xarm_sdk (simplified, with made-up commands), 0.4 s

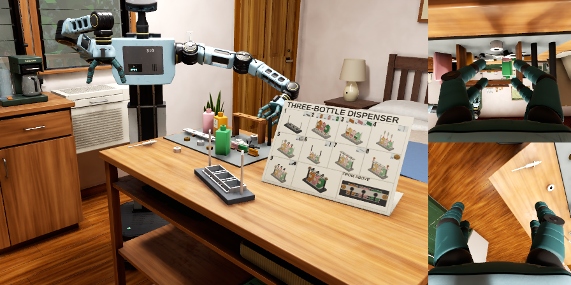R 555 -126 308, 0 0 -100, 0 100 0, 112, tips 19 -66 131, 19 66 131, -19 66 131, -19 -66 131. L 425 557 90, 48 -71 -52, 84 54 4, 43, tips 19 30 131, 19 -30 131, -19 -29 131, -19 29 131. Base. Camera 2141 81 548, -94 13 -31, 13 99 1
right.set_servo_cartesian([555.4, -126.3, 308.1, -180.0, 0.0, 179.9])
right.set_gripper_position(850)
right.move_thumb(18.6, -65.8, 131.2)
right.move_index(18.6, 65.7, 131.2)
right.move_middle(-18.6, 65.7, 131.2)
right.move_ring(-18.6, -65.7, 131.2)
left.set_servo_cartesian([425.2, 556.6, 90.2, 175.6, 58.4, 118.8])
left.set_gripper_position(330)
left.move_thumb(18.7, 29.9, 131.0)
left.move_index(18.6, -29.6, 131.3)
left.move_middle(-18.6, -29.0, 130.9)
left.move_ring(-18.6, 29.1, 131.2)
base.move(0.0, 0.0, 0.0)

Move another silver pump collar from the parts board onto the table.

right.set_servo_cartesian([555.1, -125.9, 308.3, -179.9, -0.1, 179.9])
left.set_servo_cartesian([419.6, 554.0, 77.8, 180.2, 59.8, 124.6])
left.move_middle(-18.6, -29.3, 130.9)
left.move_ring(-18.6, 29.4, 131.3)
base.move(-0.1, 0.0, 0.0)
